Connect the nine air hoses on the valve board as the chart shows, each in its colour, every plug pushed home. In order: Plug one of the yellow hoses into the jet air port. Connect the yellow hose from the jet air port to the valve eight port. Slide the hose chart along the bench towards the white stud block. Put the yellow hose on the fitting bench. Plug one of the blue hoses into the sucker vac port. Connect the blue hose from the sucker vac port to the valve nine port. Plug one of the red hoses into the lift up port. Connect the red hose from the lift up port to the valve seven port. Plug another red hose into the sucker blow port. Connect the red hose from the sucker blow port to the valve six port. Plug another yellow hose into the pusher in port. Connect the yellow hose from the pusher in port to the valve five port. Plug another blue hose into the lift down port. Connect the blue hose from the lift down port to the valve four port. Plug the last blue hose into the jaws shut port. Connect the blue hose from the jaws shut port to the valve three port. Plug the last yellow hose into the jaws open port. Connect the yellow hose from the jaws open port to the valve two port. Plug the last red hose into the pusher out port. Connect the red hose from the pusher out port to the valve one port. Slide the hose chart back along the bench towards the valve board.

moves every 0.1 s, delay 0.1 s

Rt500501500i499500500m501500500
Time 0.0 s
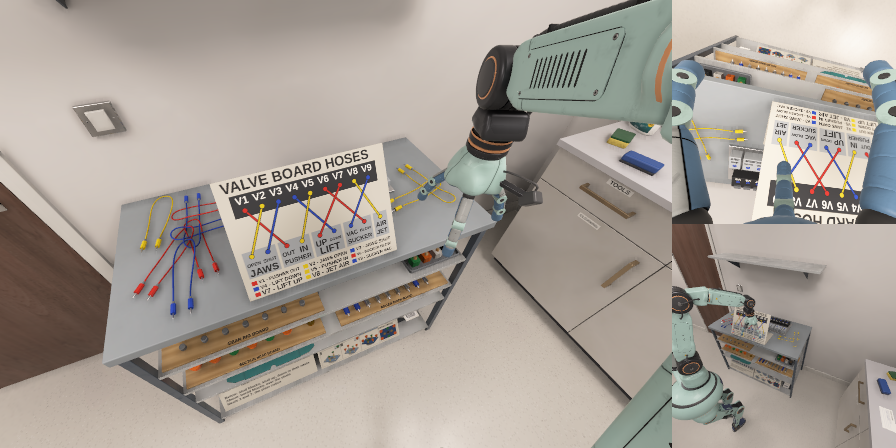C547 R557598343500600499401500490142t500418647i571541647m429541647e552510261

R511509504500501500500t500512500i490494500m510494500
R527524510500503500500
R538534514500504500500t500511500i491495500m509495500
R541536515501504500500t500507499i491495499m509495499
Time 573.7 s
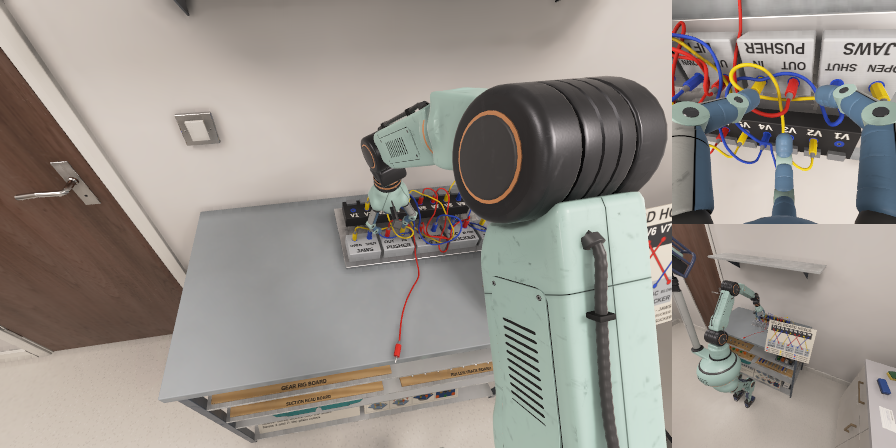C547 R537636380519597515411510545055t500467647i534519647m471517647e540531298

R500488500502530506500i496498500
R501493501502533506500
R501494501502533507500
R500493500503533507500
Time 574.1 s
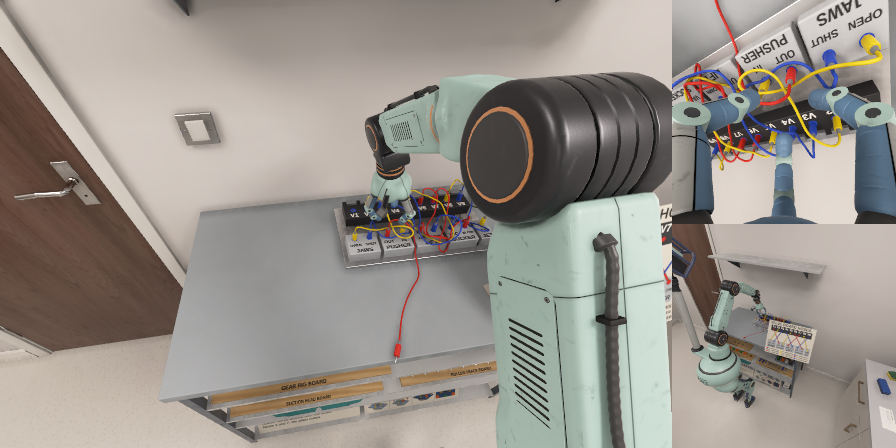C547 R537631380517598511439502579050t500467647i529517647m472516647e541530297

R500492500502533506500
R500492500501534506500
R501493500501534506500
R501493501501534506500
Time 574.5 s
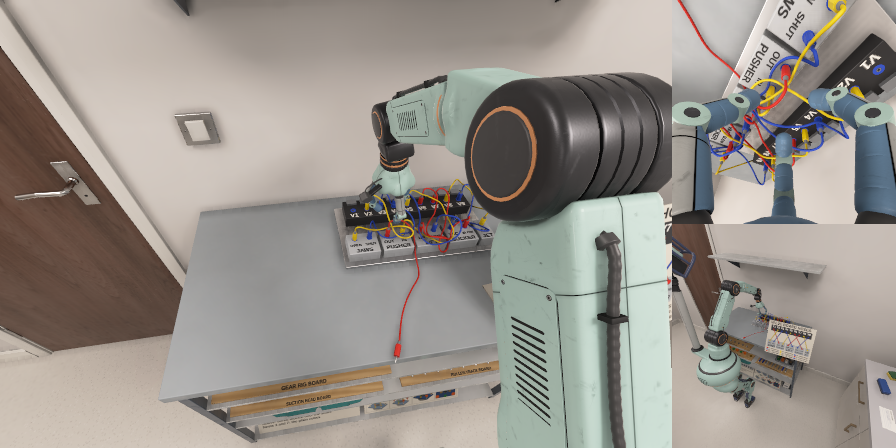C547 R537628380512599506485495599050t500467647i529517647m472516647e542530297

R500492500501534506500
R500492500500533506500
R501492500500533506500
R501493500499534506500
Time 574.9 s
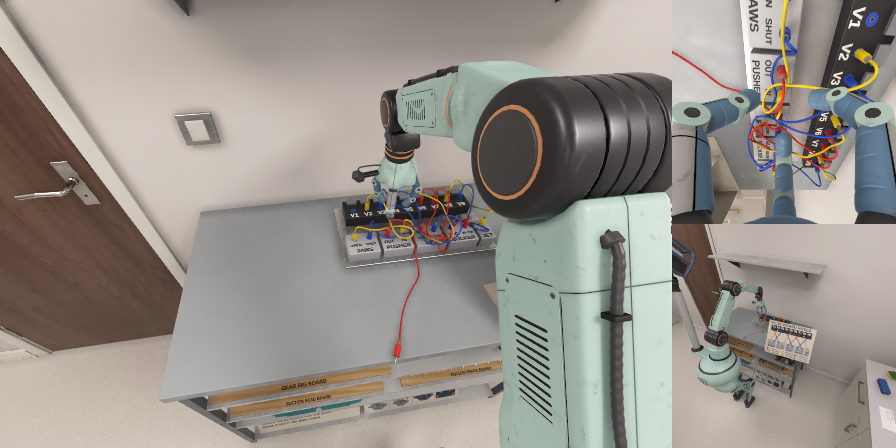C547 R537624380506600503536495593050t500467647i529517647m472516647e544530297

R500493500498531505500
R500496500499519503500
R500499500500507501500
hold
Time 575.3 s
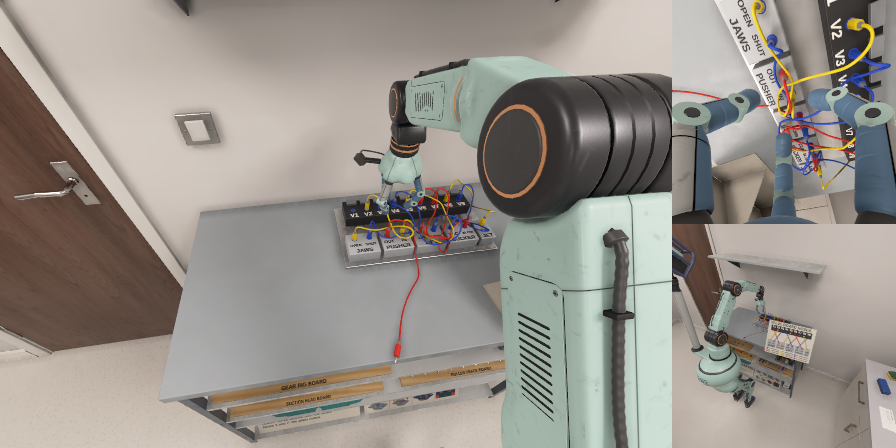C547 R537622380501600501567499574050t500467647i529517647m472516647e545530298

hold
R499505480500488499500t500507500i495497500m506497500
R498510459499477498500t500502499i498499499m502499499
R498511451499471498500t500507498i491495497m509495497
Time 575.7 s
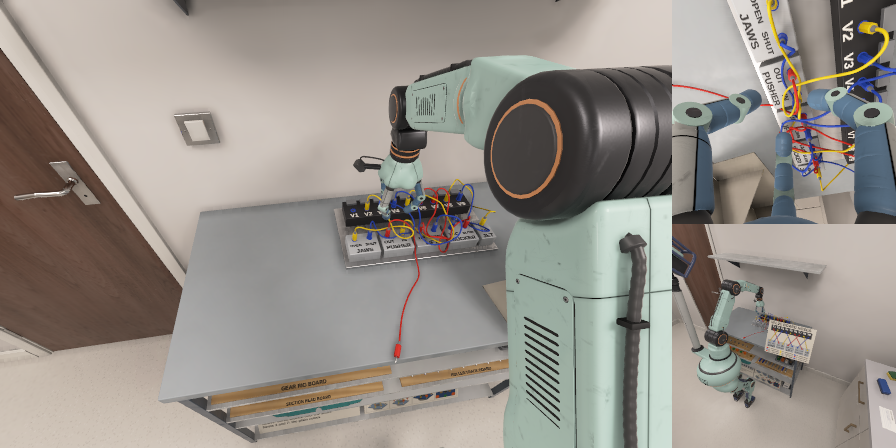C547 R536624374502600500558499582045t500470647i527516647m474515647e545528295

R498511452499468498500t500505500i496497500m504497500
R498511453498467497500t500504501i497498501m503498501
R497511453497467497500t500503501i499499502m501499502
R497511454497467498500t500503500i497498500m503499500
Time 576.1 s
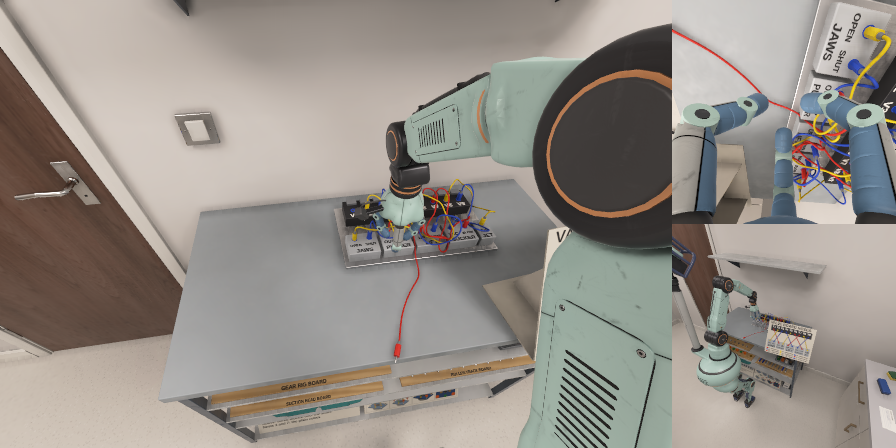C547 R535628353505600500514499599035t500475647i523513646m478512646e545519282

R498512454497466499500t500506498i493496497m507496497
R498512454497466499500t500502500i497499500m502499500
R498513455497467499500t500505498i493496497m507496497
R498516457497467499500t500498501i502501501m498501501
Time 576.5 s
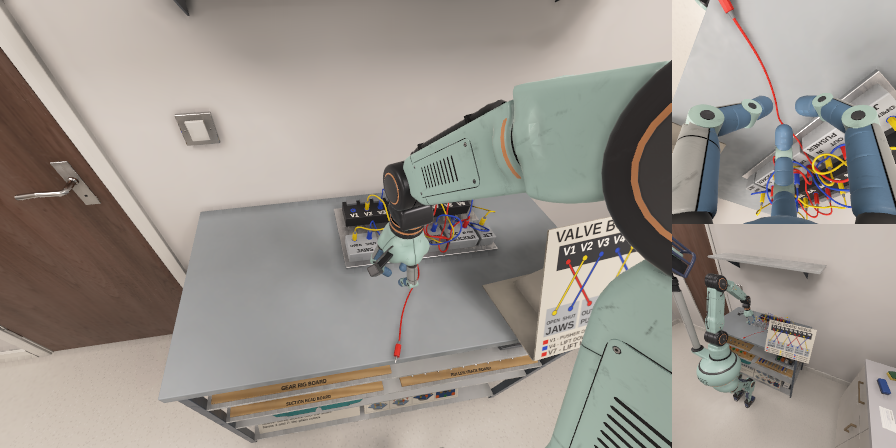C547 R534633333507600500464503593025t500479646i518510646m483510646e546513271

R498520458496467499500i501501501m498501501
R498525461496467500500t500497501i503502502
R499529465497467500500
R499533468497466501500
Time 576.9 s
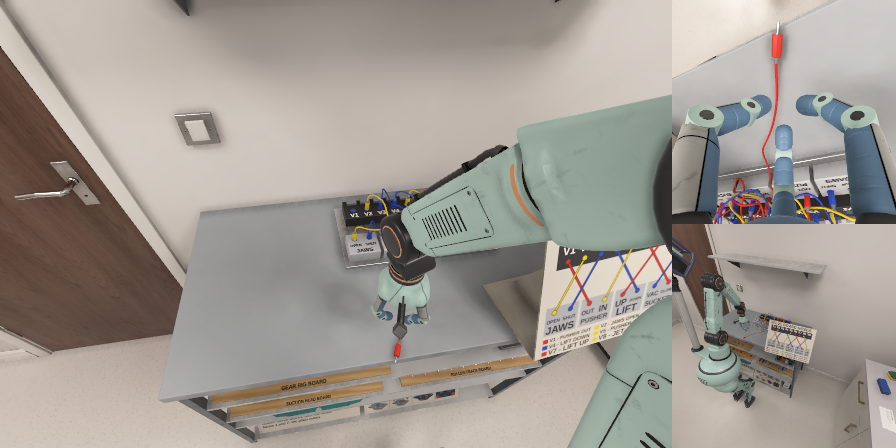C547 R534643315508600499423507564027t500478646i519511646m481511646e546511265

R499532473497469501500
R499521484498481501500
hold
R500500499499499500500
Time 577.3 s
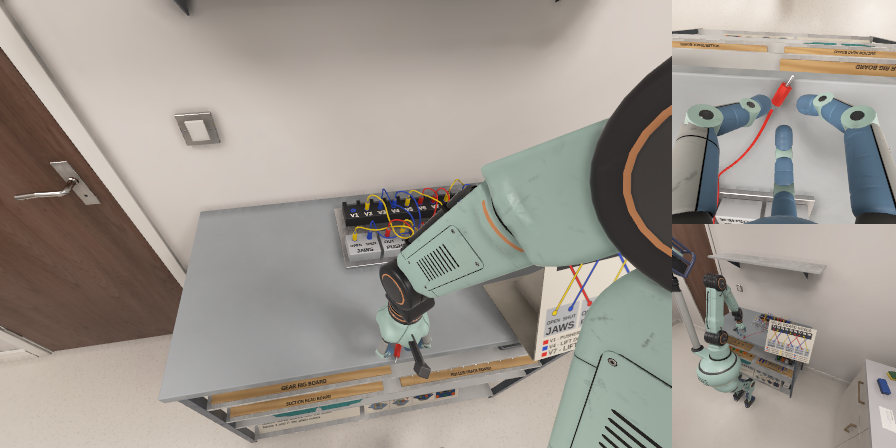C547 R533654306507600499406507532028t500478646i519511647m481511647e544513270

R500500500
hold
R500501501i499499500m501500500
R501509500t500504499i494497498m506497498
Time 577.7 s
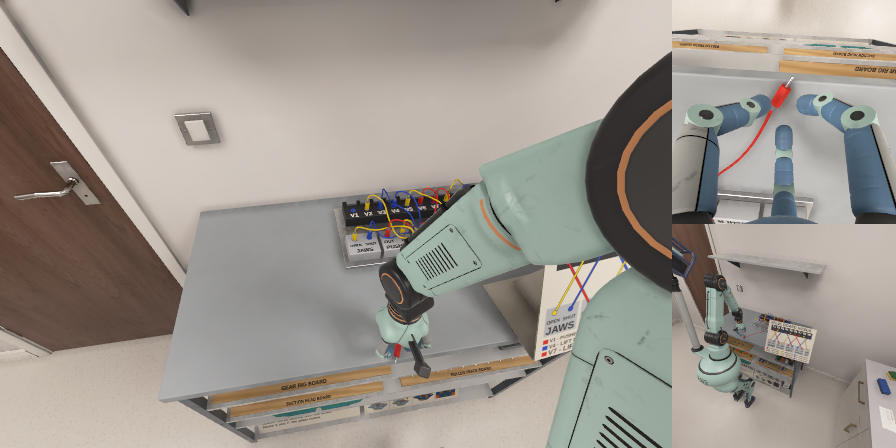C547 R533654306507600498406507532028t500478646i519511647m481511647e543513271

R502517500t500501500i499499500m501500500
R501519500t500505498i494496497m506496497
R500516500t500500501i502501501m498501501
R500511500
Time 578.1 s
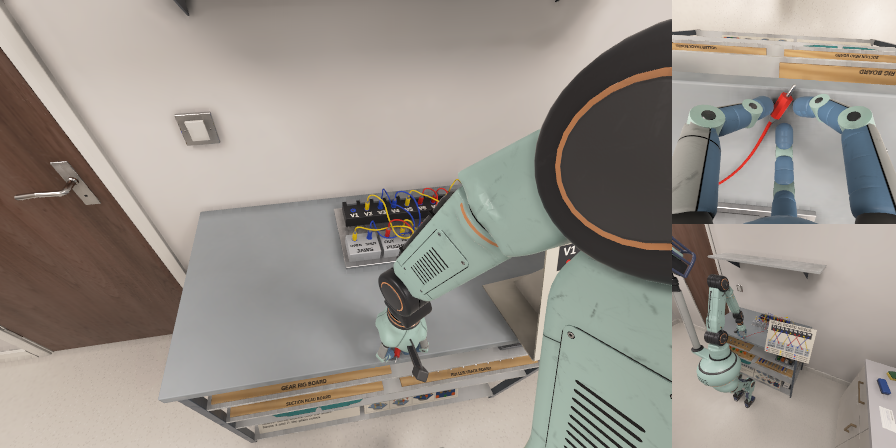C547 R534660306507600498406507532020t500481645i515509645m485509645e542516276

R500506500
hold
R501503500500501500500i504503502m497502502
Rm496503502
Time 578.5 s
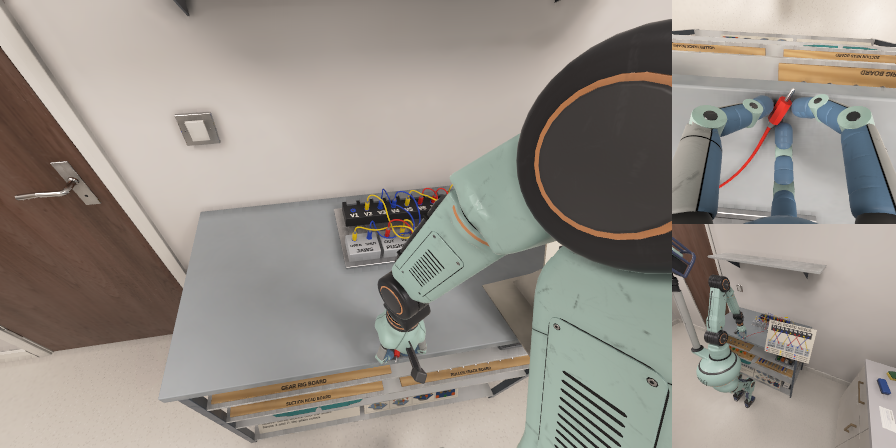C547 R533662306507600498406507532020t500480647i515508645m485509645e541518279

R500503500500500500500i505503503
Rt500499500i505503503m495503503
Ri506504503m494503503
hold
Ri507505504m493504504
Ri508505504
Rm492504504
R500504499i509506504m491505504
hold
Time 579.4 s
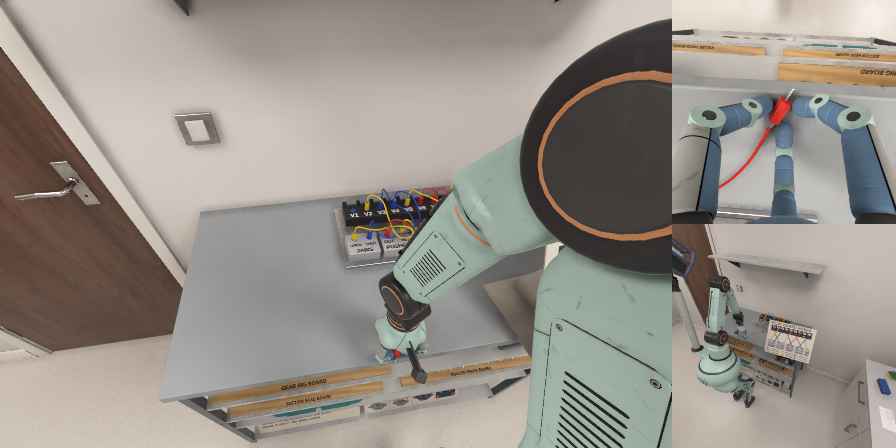C547 R533662306506600498406506533021t500479647i515509645m485509646e541517279

R500504500t500506500i501501503m499500503
Ri499499502m502499502
Rt500506500i498498501m503498501
Rt500500499i499499500m501500500
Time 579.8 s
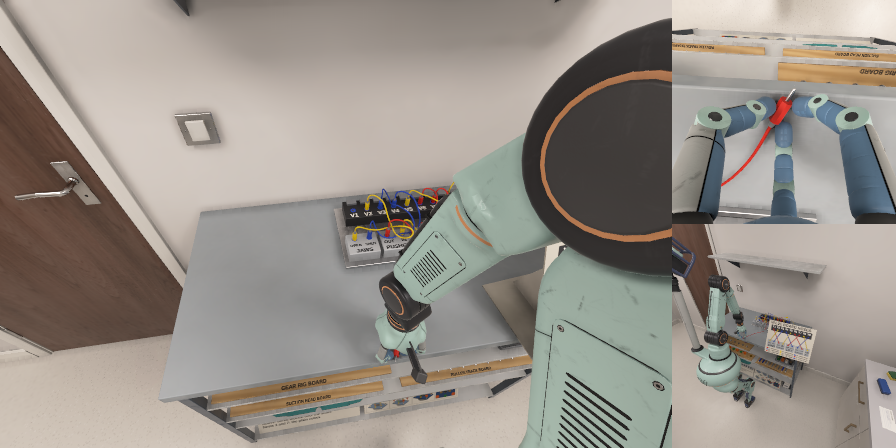C547 R533661306506600499406506533018t500483647i515508647m485508647e541517279

Rt500507496i493496496m508496496
Rt500513493i486492492m515492491
Rt500518491i481490489m520489488
Ri486490492m517489490
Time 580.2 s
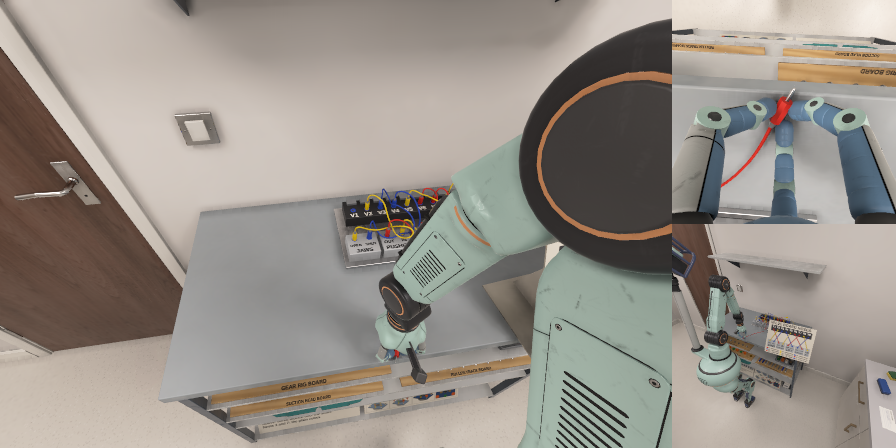C547 R533662306506600498406506533010t500484646i509507644m490508644e541518279

Ri489491492m512490492
hold
hold
R500496499
R500486500500501500500
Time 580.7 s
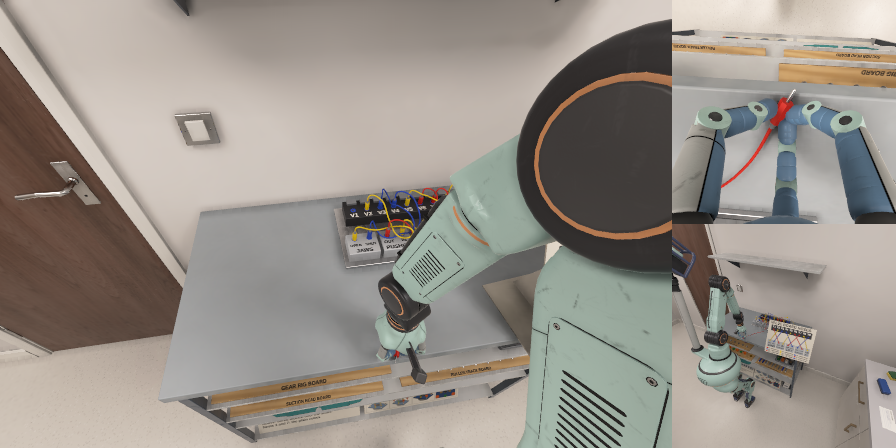C547 R534662306507600498406507533006t500485646i506507643m494507643e541518279

R499470504502509500500
R498458510503518501500
R496462524503521501500
R494473539503522501500
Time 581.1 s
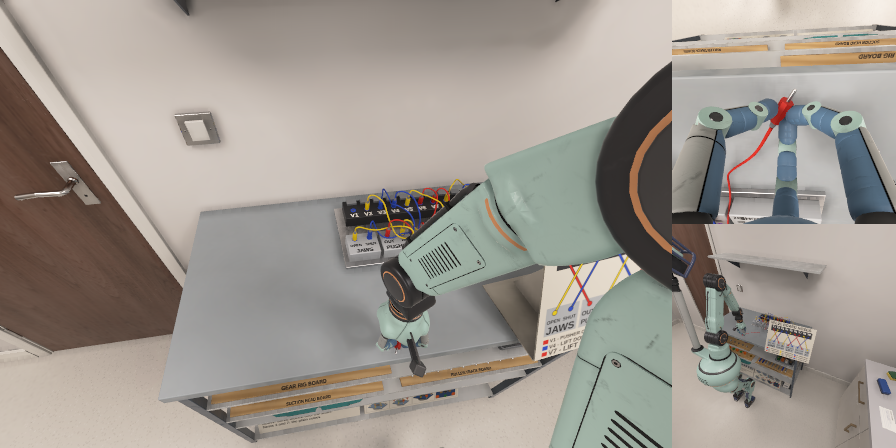C547 R533650308506600500411506545006t500486646i506508643m495508643e545512268

R493486549503522501500
R492494552504522501500
R491498551504521501500
R489497550504521502500
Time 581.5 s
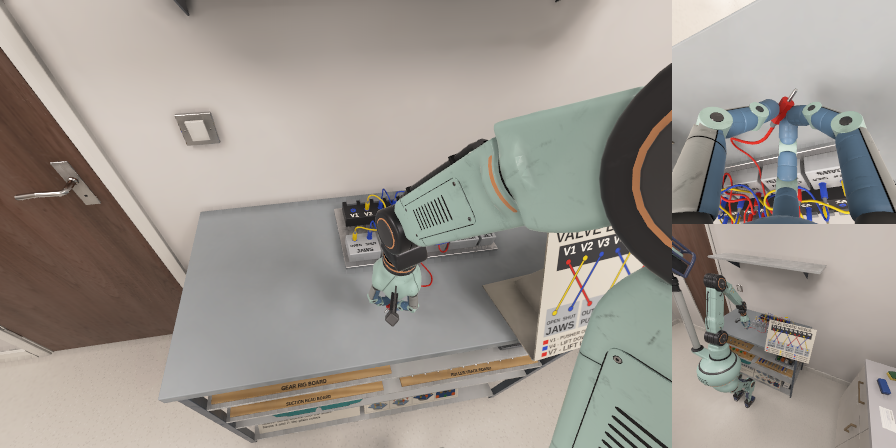C547 R530643327505600503430502572006t500486645i506508643m495508643e544514271

R486496550504522503500
R483495548504521503500
R479496547504521503500
R478501544504521503500
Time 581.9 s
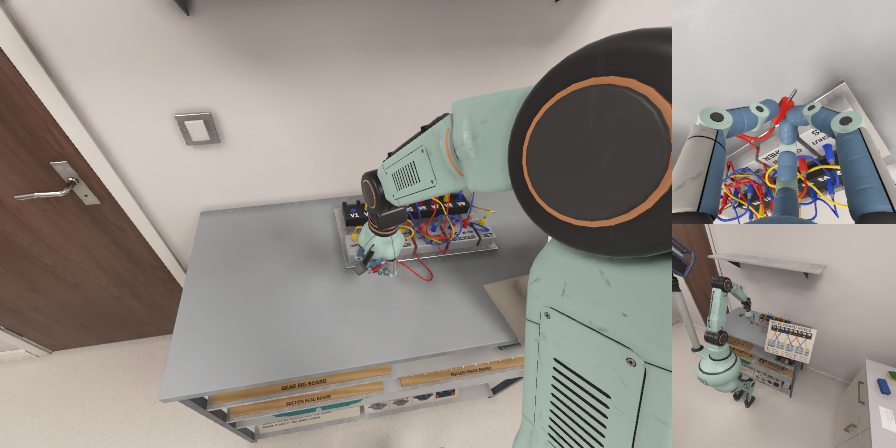C547 R524641349504600506457496590006t500486645i506508643m495508643e541520283

R482517538503521504500
R488531529503519504500
R495524516503512502500
R498508505
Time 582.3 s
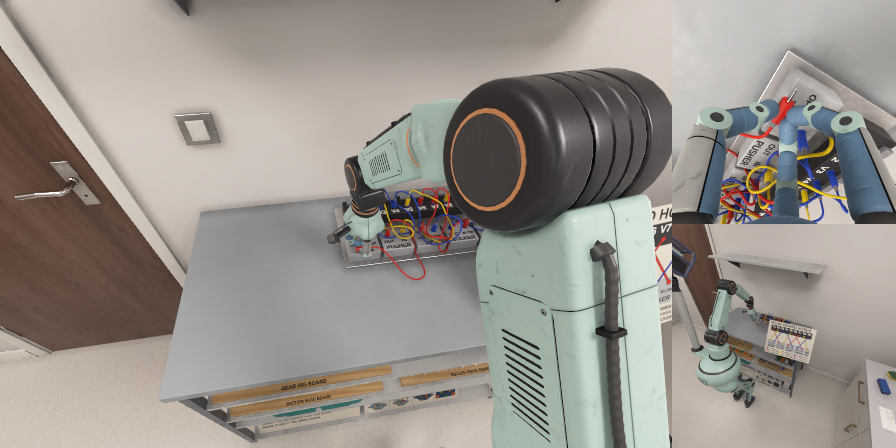C547 R517648365502600509487491599006t500486645i506508643m495508643e536530295

R500500500t500514493
hold
R500501500m511490492
R500502499500499499500t500510495i494493495m506493495
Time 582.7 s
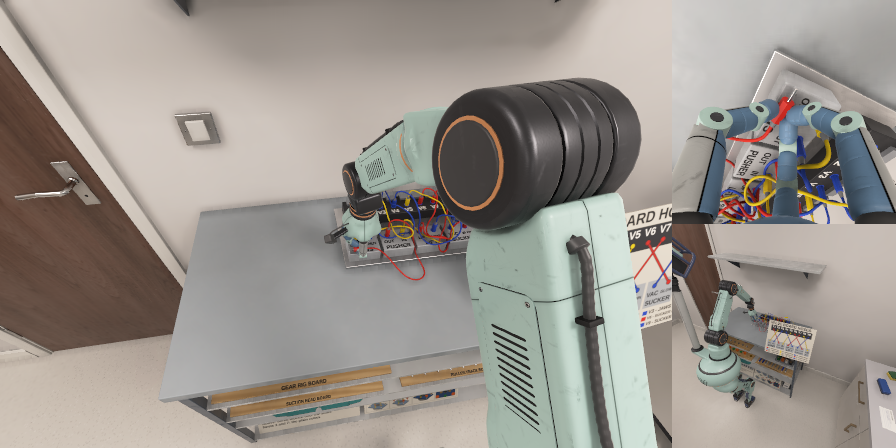C547 R516650367502599511490490599006t500486645i506508643m495508643e536531297

R499503498500498498500t500501499i503498501m497498501
R499502498t500495501i509502503m490502503
R500501498501499501500t500495501i510502503m490502503
R501502498506498510500t500495501i510502503m490502503
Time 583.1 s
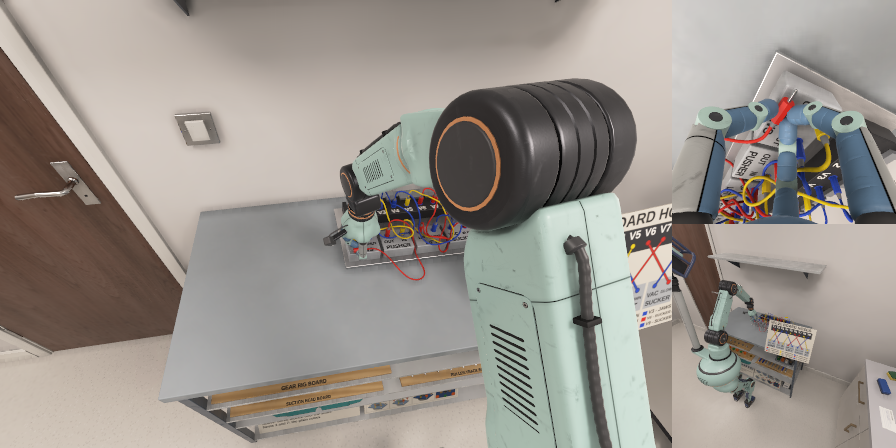C547 R516650367503599511488489599009t500485646i508508644m493508644e535531297

R502501497512496518500i508501503m493500502
R504499497514496519500t500499500i503500501m497500501
R505500498511496516500t500501500i500499500m498500501
R504501499509496514500t500501500
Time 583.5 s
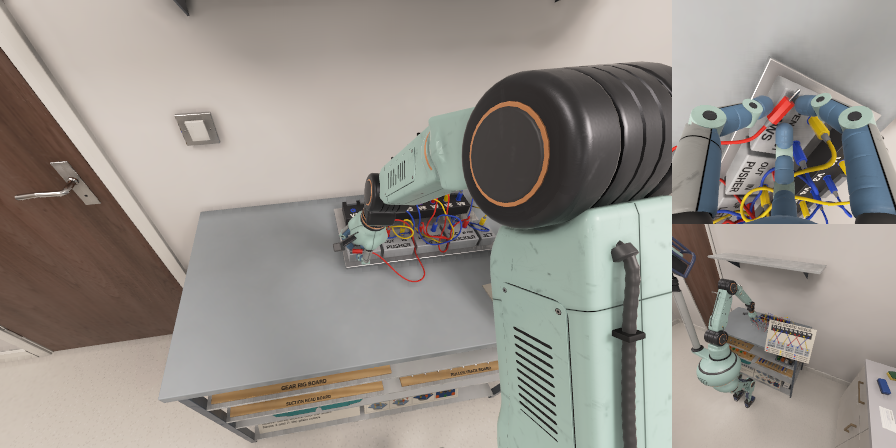C547 R516650366482595524488474596024t500480647i518510647m484510646e541527293

R503502499508496513500
R503502499508494514500m498500501
R503502499509492516500
R503503500511491518500m497499501
